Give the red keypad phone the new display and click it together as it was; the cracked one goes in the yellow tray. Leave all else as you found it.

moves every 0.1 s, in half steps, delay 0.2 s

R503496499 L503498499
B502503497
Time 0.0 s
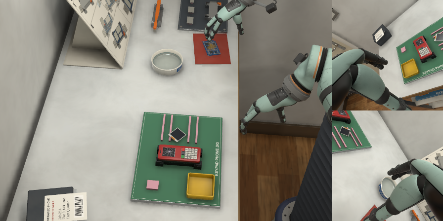C548 R545756549500600500403500474081t513490603i518589604m503590605e615695611 L559741452500600500596500526081t513510603i518411604m503410605e605700387

B506510490
B512519480
B518527470
B524535461
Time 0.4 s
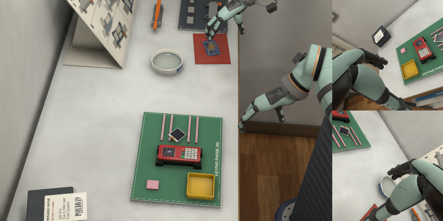C548 R546756550500600499403500476081t513490603i518589604m503590605e616695609 L557741453500600499597500524081t513510603i518411604m503410605e603700386

L499498493 B529542454
B533547448
B535550444
B537552442
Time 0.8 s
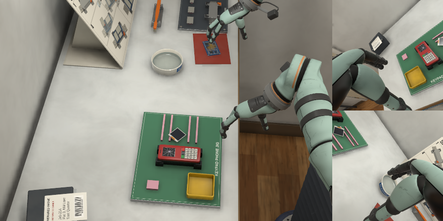C548 R547756546500600500401500487081t513490603i518589604m503590605e623695597 L547741448500600500599500514081t513510603i518411604m503410605e585700377

B537552442
B535550444
B533547447
B530543453
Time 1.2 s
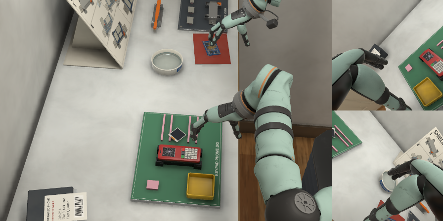C548 R547756540500600500400500507081t513490603i518589604m503590605e633695578 L529741444500600500600500494081t513510603i518411604m503410605e555700368

B525537460
B520529468
B514521477
B507512487
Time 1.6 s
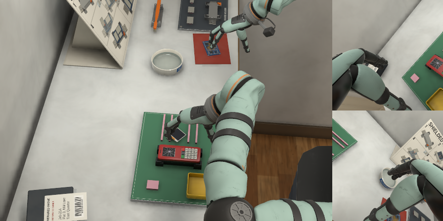C548 R547756535500600500402500520081t513490603i518589604m503590605e638694560 L515741443501600500598499480081t513510603i518411604m503410605e530700364

hold
R507498504
hold
hold
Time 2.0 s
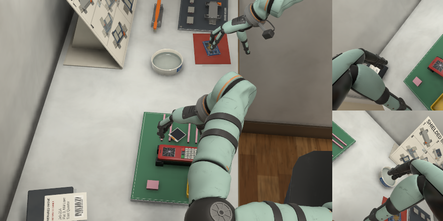C548 R548756534500600500403500524081t513490603i518589604m503590605e639694555 L513741443500600500597500477081t513510603i518411604m503410605e522700364

hold
hold
hold
hold
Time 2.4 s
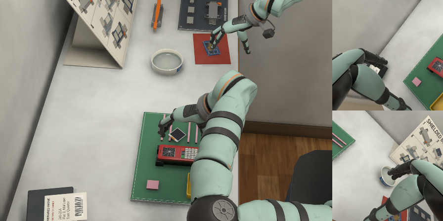C548 R547756535500600500403500524081t513490603i518589604m503590605e638695555 L513741444500600500597500477081t513510603i518411604m503410605e522700364

hold
Lt512493502i500495498m500498500
Lt538470498i502485492m500488498
Lt550444484i503478487m500477493
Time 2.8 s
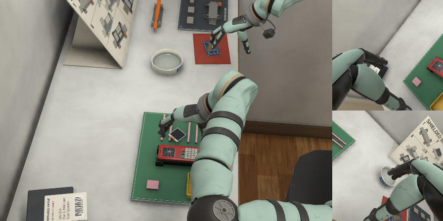C548 R548756535500600500403500524081t513490603i518589604m503590605e638695555 L513741444500600500597500477081t513510603i518411604m503410605e522700364

Lt536427467i504475481m500469485
Lt503429460i503483485
Lt484452472i502490490m500487490
Lt484478488i501496496m500494495
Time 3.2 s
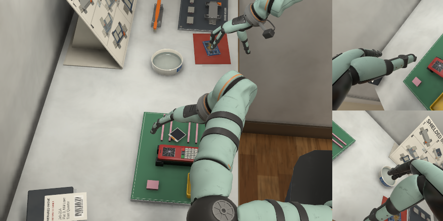C548 R548756535500600500403500524081t513490603i518589604m503590605e638695555 L513741444500600500597500477051t568449584i521387590m503383596e522700364

Lt490495499i498505504m500502501
Lt495508507i493528518m500530515
Lt491521510i492556522m500572506
Lt483532508i495564513m502580476
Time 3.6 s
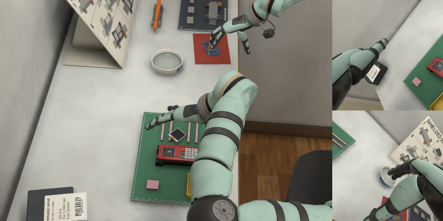C548 R548756535500600500403500524081t513490603i518589604m503590605e638695555 L513741444500600500597500477021t550416565i521386589m503377591e522700364

Lt473538498i499550502m502556459
Lt478527495
Lt485517494m501504487
Lt493508498i500504499m500500496
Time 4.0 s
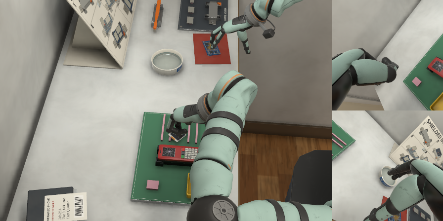C548 R548756535500600500403500524081t513490603i518589604m503590605e638695555 L513741444500600500597500477000t529450572i514453607m505462571e522700364

R500496496t500502501i500498501m500498500 Lt497502498i500503499
R496500487500496500500t500507501i500493501m500492500 L504506500501502503500t499501499i500502499
R488506476500492500500t500511501i500489501m500488500 L506518505502506505500t499501499
R477512461500482500500t500513500i500488500m500488500 L508532511503512511500
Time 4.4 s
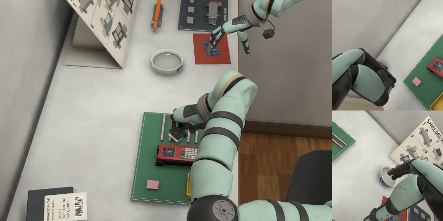C548 R547756534500600500403500523081t513491604i518588605m503589605e638695555 L513741444500600500597500476000t519462568i514459605m505463563e522700364

R468518448500468500500t500504501i500499500m500499500 L512546515507518517500i500499500
R462522438500454500500t500516500i500491500m500495500 L516556517509524522500i500499500
R458524429500446500500t500503500i500496500 L519564521511528526500i500499500
R456524423499442502500t501513499i500492500m500495500 L519566521515530528500i500499500
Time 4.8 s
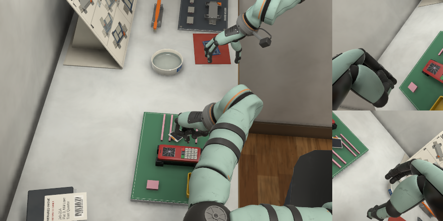C548 R541760525501600500400501504064t513502605i518578606m503578605e630700559 L514750447490599504593511466000t518463568i515462604m505463563e520707365

R456526423499442502500t500496499i500501500m500499500 L519566521518532527500i499498501
R455526425499442502500m500499500 L519568519518530525500
R455524425499442502500 L519566519518530525500i500499501
R456526423501442503500 L516558517517526520500i500499500
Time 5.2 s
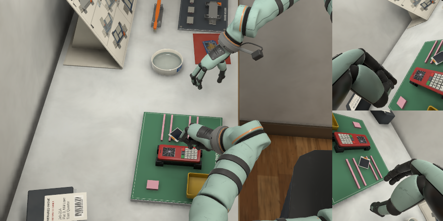C548 R531766509501600500408501460050t513510605i518572606m503574605e614712561 L517765453472594518579533448000t518463568i515462604m505463563e519725364

R458526424502442501500t500499500 L513550514514522516500i500499500
R457526426500442500500 L509536509511514510500
R455526425499442502500 L506522505506508505500i500501500e505514496
R455526425499442502500 L504510502e500502500
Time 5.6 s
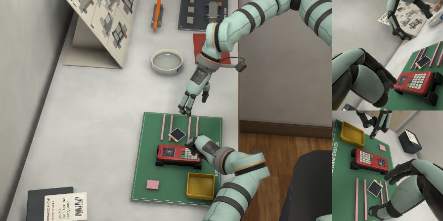C548 R521773492501600501435501424055t513506604i518573606m503573605e594725557 L520777458464587534563550440000t518463568i515461604m505463563e522740360

R458526429499444502500 L503502499i500501500
R462522433501452503500 Li500499500
R467518442501462503500
R475512456499476502500
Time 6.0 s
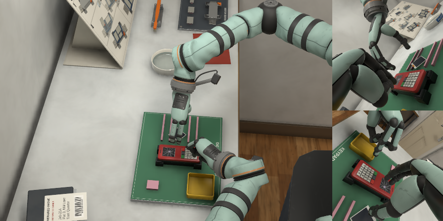C548 R511780476501600500474500404055t513506604i518573606m503573605e575735544 L521780458463586536560552439000t518463568i515461604m505463563e523743360

R484508469499488502500
R494502486 Li500499501
R500498496
hold
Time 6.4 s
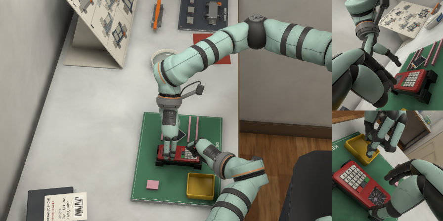C548 R506783467500600500490500400055t513506604i518573606m503573605e565739533 L521780458463586536560552439000t518463568i515462604m505463563e523743360

Li499498501
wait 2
R503496499 L501496498
R504494500 L501494498
L503494499
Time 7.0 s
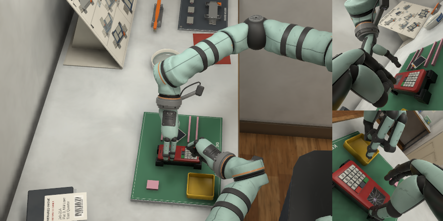C548 R506783467500600500490500401055t513506604i518573606m503573605e565740533 L521780458463586536561552439000t518463568i514460605m505463563e523743360

hold
hold
R500504500500498500500 L496500507
R498510499 L490504515500498500500
R498514499503498499500 L485508520
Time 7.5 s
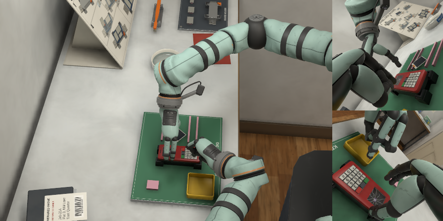C548 R506782467500600500490500401055t513506604i518573606m503573605e565739533 L521779458463586536561552439000t518463568i514460604m505463563e522742359

R500516500503496499500 L484510523
R502516501 L486510518500498500500
R502514501 L491512513
R503508499 L496516507e500504509
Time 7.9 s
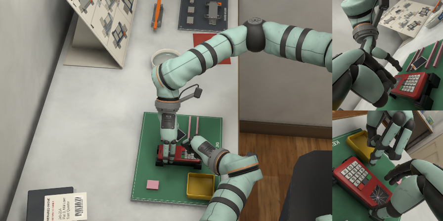C548 R505786467501600501492501400055t513506604i518573606m503573605e564741532 L517782462463586536561551440000t518463568i514460604m505463563e522744363

R503504499 L499516502e502506505
L502514501e504508502
R501498498 L503510499e504506502
L501508498e502504501
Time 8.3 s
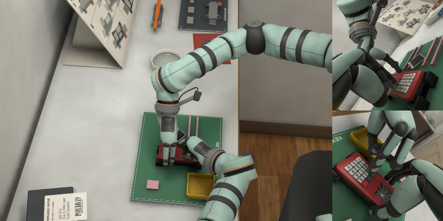C548 R505789468501600501492501400055t513506604i518573606m503573605e564743531 L515785464463586536562551440000t518463568i514460604m505463563e523745365

L501506498e500504500
L503506499e502504501
Rt500504500i500499500m500497500 L500508500e502506501
Rt500506500i500493500m500495500 L500508500e502504501
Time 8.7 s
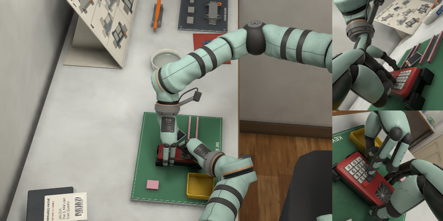C548 R505789468500600501492501400055t513506604i518573606m503573605e564743531 L516787464463586536562552441000t518463568i514459605m505463563e523746365

Ri500491500m500495500 Le499504502
Rt500501500i500496500m500495500
Rm500495500 Li500502499
Rt500505500i500497499m500499499
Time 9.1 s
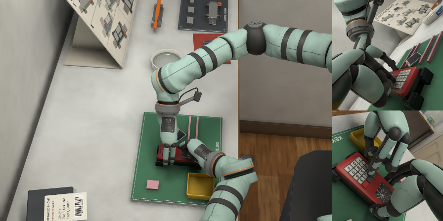C548 R505789468500600501492501400047t513509604i518568606m503569605e564743531 L516787464463585536561552441000t518463568i514458605m505463563e523747365

Rt501514499i500491499m500498499
Rt501522497i500486498m500495499 Li500501500
Rt501523496i499486498m500494499
Rt501523496i499484497m500492499
Li501503499
hold
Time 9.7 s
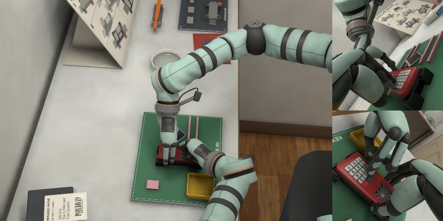C548 R505789468500600501492501400043t513511604i518566605m503566605e564743531 L516787464463585536561552441000t518463568i514458605m505463563e523747365

Rt502524495 Li501504498
hold
R502496501495500502500
R501496503490500502500 Li501506498
R501496503490502502500
R501494503490502502500
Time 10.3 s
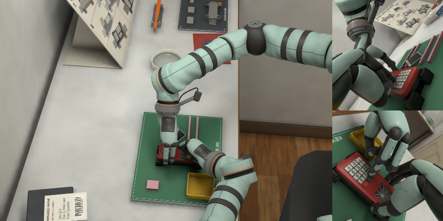C548 R505789468500600499492499400042t513511605i517565605m503566605e565743532 L516787464463585536561552441000t518463568i514457605m505463563e523747365

R503496504488500501500t501523496i500485497
R501496503489500499500e505504503
R500494500t501521496i500486497m500494498 Li500507498
Rt501520496
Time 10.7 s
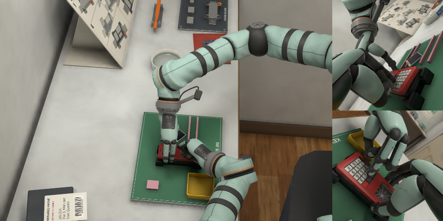C548 R505788468499600491492491401042t513511605i517566605m503566605e567746533 L516787464463585536561552441000t518463568i515458605m505463563e523747365

R501494498502498501500 Li501507498
R502492496506498501500t501522496m500493499 Li501507497
R502490496512500499500t501523495i500485497
R501490498513502497500 Li501507498
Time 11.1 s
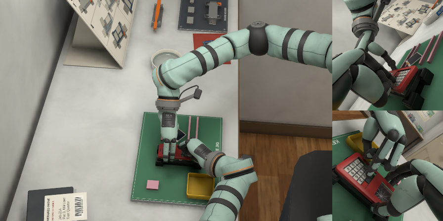C548 R505788468499599489492489401043t513511604i518565605m503566605e567745533 L516787465463585536561552441000t518463568i514459605m505463563e523747365

R501492498507500499500m500493498 Li501506498
Ri499485497
Li501506498
hold
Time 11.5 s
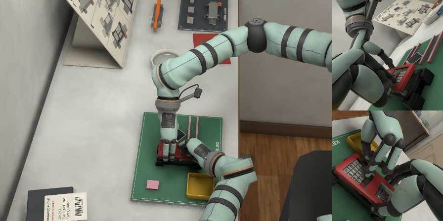C548 R505786468500600496491496400043t512511604i518565605m503566605e565742532 L516787465463585536561552441000t518463568i514460605m505463563e523747365

Rt502522496i499486498 L501506498
Rt502520497i499487498m500494499 L504492497
Rt502518497i500488498 L508474497
Rm500495499 L517452498e492476503
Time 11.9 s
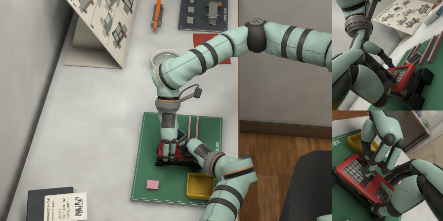C548 R505786468500600497492497400043t512511604i518566605m503566605e565742532 L516787465463585536561552441000t518463568i514460605m505463563e523747365

R503494499t502517498i500489498 L522442493499500497500i499500500e491464500
R507486504502504501500t501516498 L514448482496502494500i499497501
R510478512502508501500 L499456468492506494500i499496501
R515480532501514498500i500490499 L483466451488508492500i500498501
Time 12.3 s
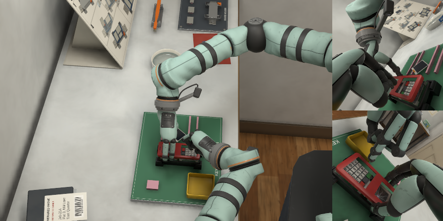C548 R505786468500600497492497400043t513510604i518566605m503566605e565742533 L519777463465587535562550440000t518463568i515463603m505463563e522742365

R523486552501522498500t501516498m501496499 L469470437486508488500
R530492569503530499500 L463472427485508486500e513418419
R535496581503534499500 L462470422485510486500i500499500e524414418
R535496581503534499500 L463470423484510487500
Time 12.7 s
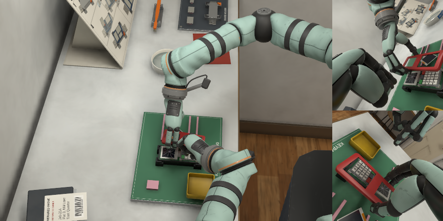C548 R509782477500600498478498403043t513510604i518566606m504566605e571739540 L514771451473592529562539432000t518463568i515461604m505463563e521729353

R533498576503532499500 L465472428484508487500
R528508564501528498500 L470478440488508489500
R522518549501522498500 L476482454490506493500i500501500
R514532530501512498500 L481486468494502495500
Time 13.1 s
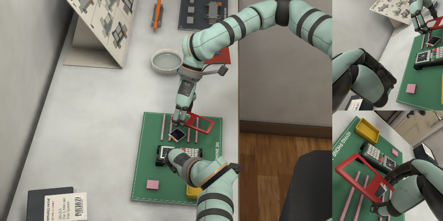C548 R516782495500600500453500411043t513511604i518566606m504567605e586735552 L506765435484597520560526424000t518463568i515461604m505463563e528712337

R506540514501506498500 L489490478i499500500
R503534504 L497494487
R503522499t501511499i499492499m500496500 Li500499500
R503508499t500504500i500497500m500499500
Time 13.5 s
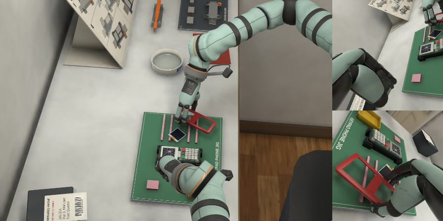C548 R518790501501600500446501416043t513511604i518566606m504567605e592736555 L503763428488598517560521422000t518463568i515461604m505463563e533706331

R503500499t500499500i500501500m500501500
Rt500499500 Li500499500
Rt500499500i500502500m500502500
Rt500498500i500503500m500503500 Li500499500
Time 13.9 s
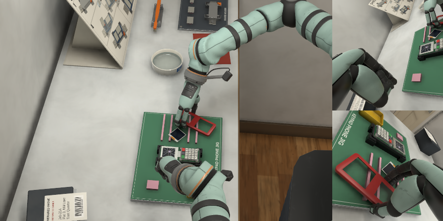C548 R518792501501600500446501416047t512509604i518567606m504568605e592738555 L503763428488598517560521422000t518463568i515462604m505463563e533706331

Rt500496500i500506500m500505500 Li500499500
Rt500497500
Ri500503500 Li500499500
hold
Li500499500
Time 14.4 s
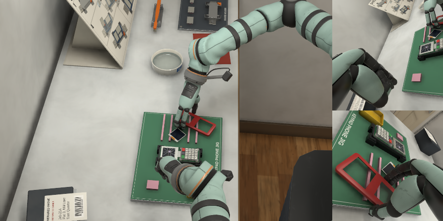C548 R518792501501600500446501416054t512506605i518572606m504572605e592738555 L503763428488598517560521422000t518463568i515463604m505463563e533706331

hold
Rt500501500
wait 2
R503484499
R501470498
R501464498
R503464499
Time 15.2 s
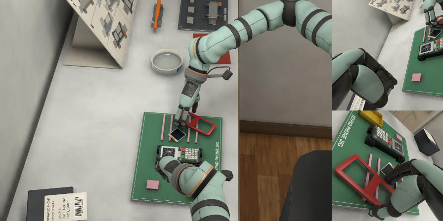C548 R518790501501600501446501416055t512506605i518573606m504573605e592737555 L503763428488598517560521422000t518463568i515463603m505463563e533706331

R503476499
hold
hold
hold
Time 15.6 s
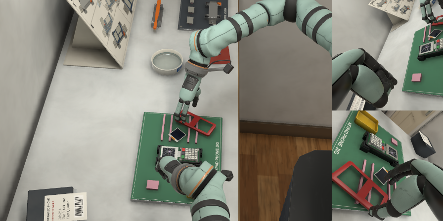C548 R518785501501600501446501416055t512506605i518573606m504573605e593734555 L503763428488598517560521422000t518464568i515463603m505463563e533706331

Rt500499500m499499500
Rt500496500i498505500m499491498 Li500499500
Rt500490500i496510500m500472483
Rt500486499i495514498m501467467
Rt500488499i496510498m502475465
Ri498506498
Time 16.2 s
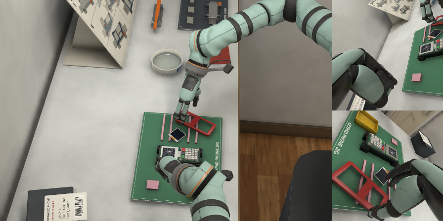C548 R518785501501600500446501416055t512502605i516579606m503561601e592734555 L503763428488598517560521422000t518464568i515463603m505463563e533706331

hold
Rm500499495
Rm500500496
hold
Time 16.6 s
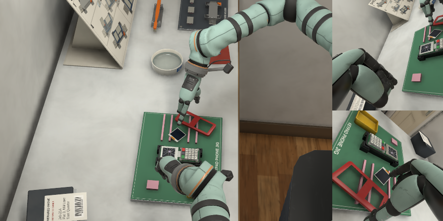C548 R518785501501600500446501416060t512490603i513588604m505536567e592734555 L503763428488598517560521422000t518464568i515463603m505463563e533706331

hold
hold
R501496494t501507501i500496501
R500494487500498500500t501510498i500491497
R501494480500494500500t500513493i500488491
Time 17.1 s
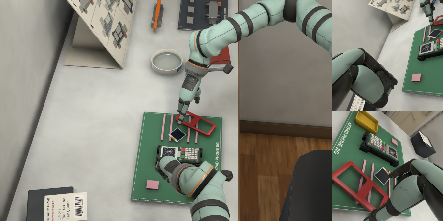C548 R518785501501600500446501416059t512490603i513587605m505536563e592734555 L503763428488598517560521422000t518464568i515463603m505463563e533706331

R502496474500490500500t500513488i500491489
R502496465500486500500t500511488i500492488
R501496458499482502500t500507495i500494496
R501498455499480502500t499502500i500498500m500500499
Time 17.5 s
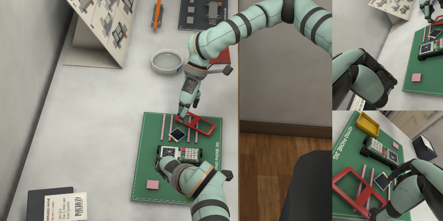C548 R518784497501600501449501414037t513505598i513573598m505536563e590734554 L503763428488598517560521422000t518464568i515463603m505463563e533706331

R500498453500480500500t500499499i500500498
R500496448500478500500t500502498i500499498
R500496448500478500500
R501498451500478500500t500503499i500496500
